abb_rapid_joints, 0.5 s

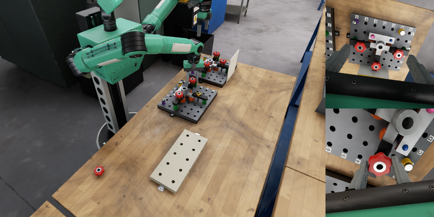R joints 117 -12 -114 80 -57 69 125, 503 194 106, 0 0 -100, -72 -70 0, 44. L joints 12 114 10 117 122 -97 39, 387 453 285, 0 -1 -100, -18 98 0, 110. Torso joints 567. Base. Camera 1070 -684 824, -50 54 -67, 75 66 -4
T_ROB_R: MoveAbsJ [117.1,-11.9,-113.6,79.6,-56.6,69.0,125.3], vmax, fine, tool0;
T_ROB_R: g_MoveTo 43.8;
T_ROB_L: MoveAbsJ [11.8,114.5,9.9,117.1,122.0,-97.5,39.1], vmax, fine, tool0;
T_ROB_L: g_MoveTo 110.0;
Set_torso [567.2];
Set_base [0.0,0.0,0.0];

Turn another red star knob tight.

T_ROB_R: MoveAbsJ [118.7,-12.6,-115.4,79.3,-54.0,67.7,138.6], vmax, fine, tool0;
T_ROB_R: g_MoveTo 34.2;
Set_base [0.1,-0.2,0.0];
